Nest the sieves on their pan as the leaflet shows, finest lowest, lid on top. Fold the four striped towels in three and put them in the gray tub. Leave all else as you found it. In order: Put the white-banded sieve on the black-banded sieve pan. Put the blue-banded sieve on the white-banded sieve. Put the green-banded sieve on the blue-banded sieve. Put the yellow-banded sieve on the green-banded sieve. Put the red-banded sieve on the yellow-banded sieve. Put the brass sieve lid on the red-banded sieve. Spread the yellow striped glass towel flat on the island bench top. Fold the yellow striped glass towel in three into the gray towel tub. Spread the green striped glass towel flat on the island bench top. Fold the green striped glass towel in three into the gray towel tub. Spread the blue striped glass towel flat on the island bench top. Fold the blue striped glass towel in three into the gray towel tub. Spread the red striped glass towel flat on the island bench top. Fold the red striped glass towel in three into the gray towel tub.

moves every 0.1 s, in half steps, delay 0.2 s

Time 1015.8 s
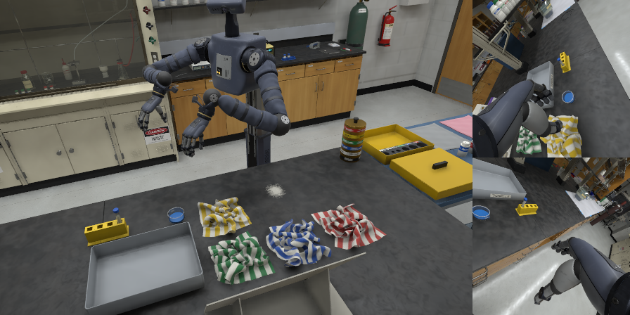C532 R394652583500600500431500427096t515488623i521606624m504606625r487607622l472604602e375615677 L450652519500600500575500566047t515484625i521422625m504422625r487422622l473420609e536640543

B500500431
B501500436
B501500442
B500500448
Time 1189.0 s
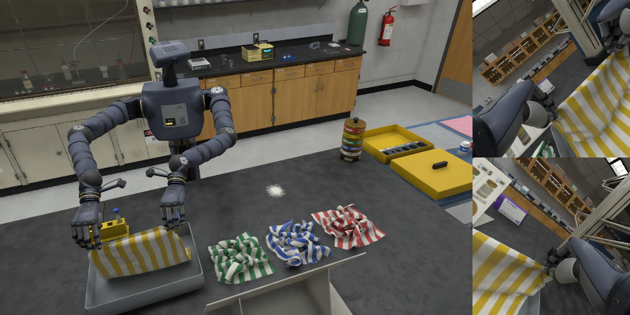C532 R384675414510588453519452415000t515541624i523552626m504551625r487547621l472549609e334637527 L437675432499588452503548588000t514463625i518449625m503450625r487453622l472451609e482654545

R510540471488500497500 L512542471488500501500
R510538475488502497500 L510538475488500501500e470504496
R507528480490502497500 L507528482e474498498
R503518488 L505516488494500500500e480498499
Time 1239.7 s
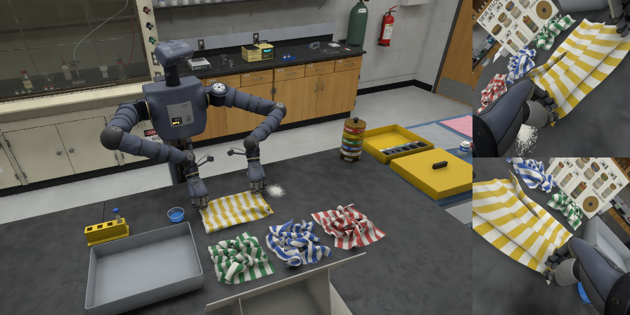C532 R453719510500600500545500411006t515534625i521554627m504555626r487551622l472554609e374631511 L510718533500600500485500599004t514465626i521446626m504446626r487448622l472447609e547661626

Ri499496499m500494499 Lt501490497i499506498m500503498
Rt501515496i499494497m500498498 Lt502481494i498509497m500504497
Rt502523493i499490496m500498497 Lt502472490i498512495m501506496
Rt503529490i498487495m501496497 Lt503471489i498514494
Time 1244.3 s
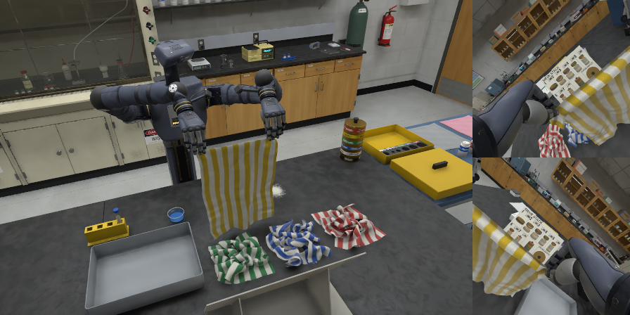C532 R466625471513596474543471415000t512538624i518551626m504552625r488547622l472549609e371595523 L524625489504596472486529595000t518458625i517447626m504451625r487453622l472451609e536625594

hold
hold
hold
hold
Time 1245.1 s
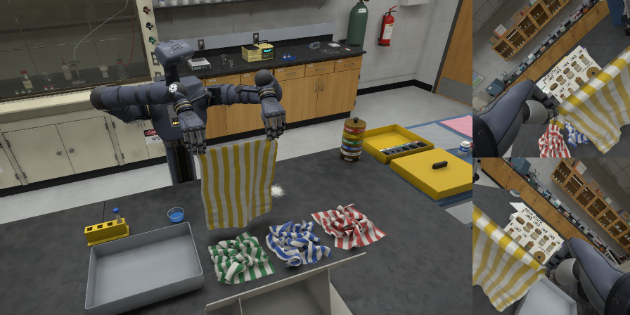C532 R466625471513596474543471415000t512538624i518551626m504552625r488547622l472549609e370595523 L524625489504596472486529595000t518458625i517447626m504451625r487453622l472451609e536625594

hold
hold
hold
hold
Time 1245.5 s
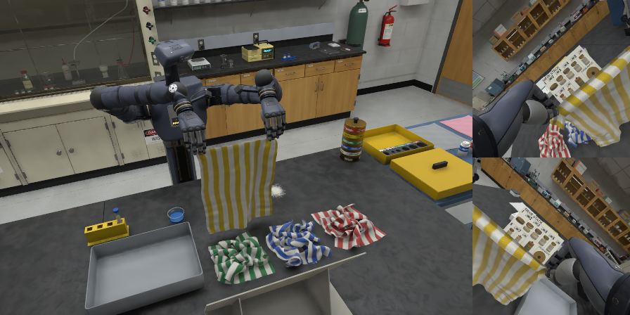C532 R466625471513596474543471415000t512538624i518551626m504552625r488547622l472549609e370595523 L524625489504596472486529595000t518458625i517447626m504451625r487453622l472451609e536625594

hold
hold
hold
hold
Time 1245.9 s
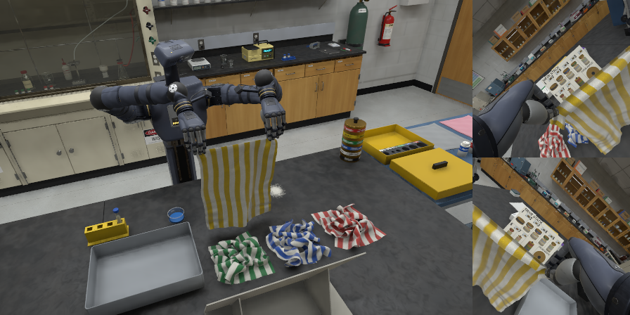C532 R466625471513596474543471415000t512537624i518551626m504552625r488547622l472549609e370595523 L524625489504596472486529595000t518458625i517447626m504451625r487453622l472451609e536625594

hold
hold
hold
hold
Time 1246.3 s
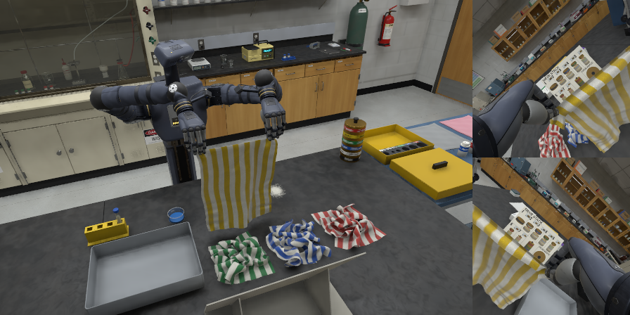C532 R466625471513596474543471415000t512537624i518551626m504552625r488547622l472549609e370595523 L524625489504596472486529595000t518458625i517447626m504451625r487453622l472451609e536625594

hold
hold
hold
hold
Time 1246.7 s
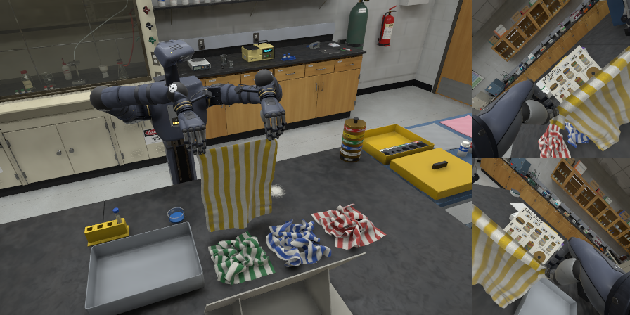C532 R466625471513596474543471415000t512537624i518551626m504552625r488547622l472549609e370595523 L524625489504596472486529595000t518458625i517447626m504451625r487453622l472451609e536625594

hold
hold
hold
hold
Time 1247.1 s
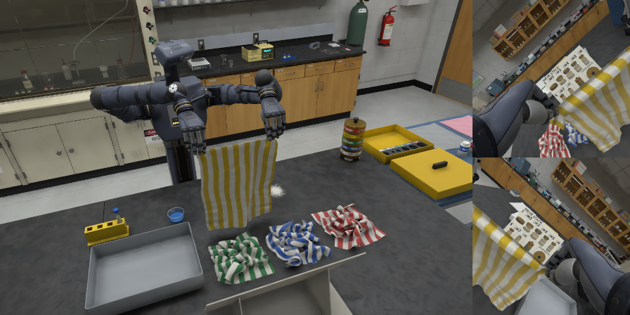C532 R466625471513596474543471415000t512537624i518551626m504552625r488547622l472549609e370595523 L524625489504596472486529595000t518458625i517447626m504451625r487453622l472451609e536625594

hold
hold
hold
hold
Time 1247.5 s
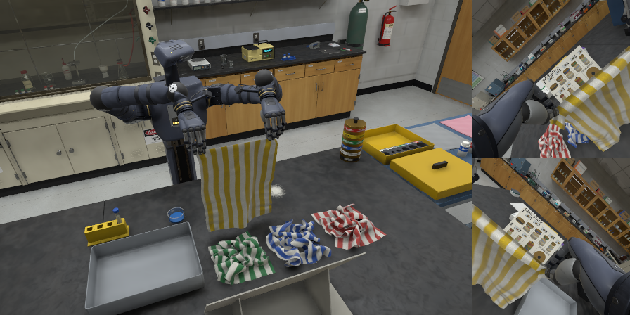C532 R466625471513596474543471415000t512537624i518551626m504552625r488547622l472549609e370595523 L524625489504596472486529595000t518458625i517447626m504451625r487453622l472451609e536625594

hold
hold
hold
hold
hold
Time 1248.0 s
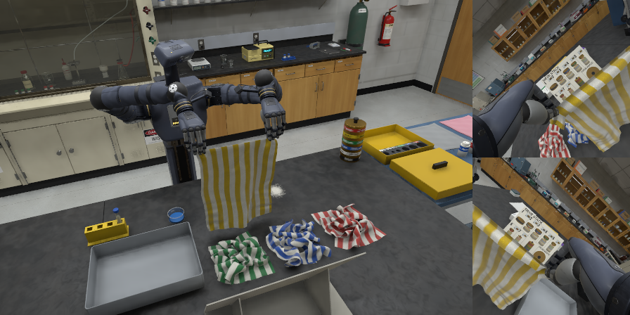C532 R466625471513596474543471415000t512538624i518551626m504552625r488547622l472549609e370595523 L524625489504596472486529595000t518458625i517447626m504451625r487453622l472451609e536625594

hold
hold
hold
hold
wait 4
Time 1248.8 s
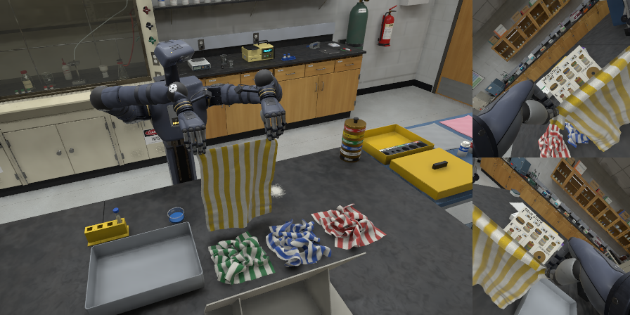C532 R466625471513596474543471415000t512537624i518551626m504552625r488547622l472549609e370595523 L524625489504596472486529595000t518458625i517447626m504451625r487453622l472451609e536625594

hold
hold
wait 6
R500502494 L502504494
R503510486 L505510488
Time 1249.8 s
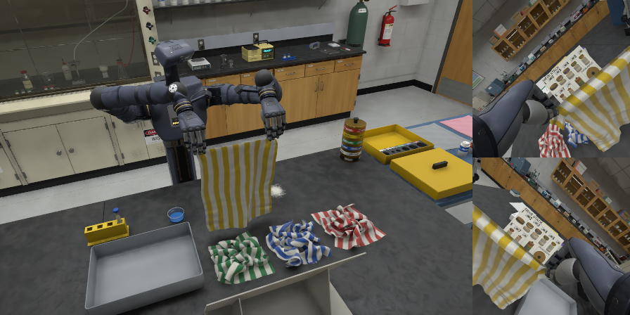C532 R466625471513596474543471415000t512537624i518551626m504552625r488547622l472549609e370595523 L524625489504596472486529595000t518458625i517447626m504451625r487453622l472451609e536625594

R503524488 L505524490
R500538496502500500500 L502536498
R493540516 L495540518
R487536537502500502500 L487538537502500500500
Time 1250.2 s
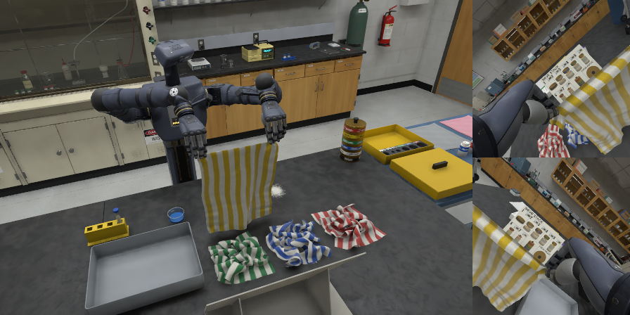C532 R467629469513596474543471415000t512537624i518551626m504552625r488547622l472549609e371596522 L525629488504596472486529595000t518458625i517447626m504451625r487453622l472451609e536626593

R482532549502500502500e480492505 L484532549e525516542
R482530551 L484530553502500500500e525510544
R482532549504500502500 L484532551504500502500e521512540
R483536543506502502500 L485538545506500502500e518518533
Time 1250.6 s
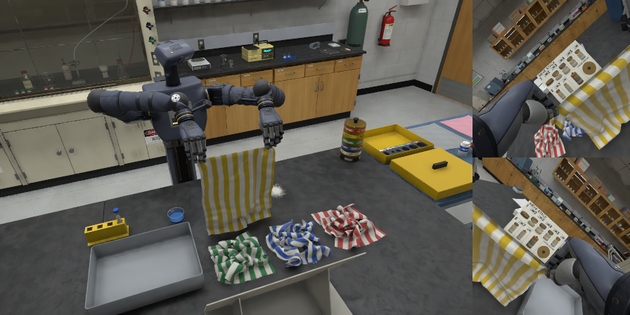C532 R464637477512596475544472414000t512537624i518551626m504552625r488547622l472549609e368597522 L523637495505596472486528595000t518458625i517447626m504451625r487453622l472451609e541631599

R485540537506500502500 L487542541506500500500
R487544537506500502500 L487542541506500500500
R487544539506500504500 L487544541508500503500
R487540541506500504500 L487544541508500503500
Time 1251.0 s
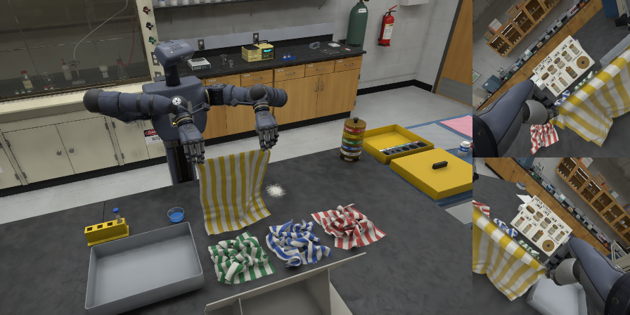C532 R461645486511597478544476413000t512537624i518551626m504552625r488547622l472549609e364597522 L519645505504597476486525596000t518458625i517447626m504451625r487453622l472451609e545635607

R485542539506500502500 L487542541506500500500
R485542539506500502500 L487542541506500500500
R485542539506500502500 L487544541508500503500
R487542539506500502500 L487544541508500503500
